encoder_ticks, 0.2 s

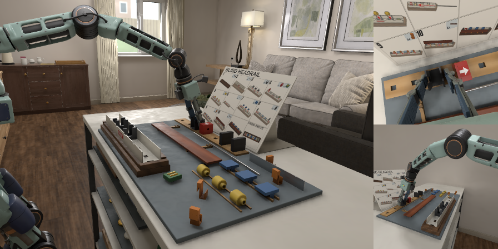R joints 9 69 -34 53 48 48 -35, 735 -283 48, 34 -6 -94, -18 -98 0, 50. Torso joints 393. Base. Camera -3 -1137 371, 60 75 -28, 79 -62 2
2153,2836,1662,2654,2589,2599,1649,50,393,0,0,2048

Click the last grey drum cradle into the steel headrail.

2153,2836,1663,2655,2589,2598,1648,10,393,0,0,2048
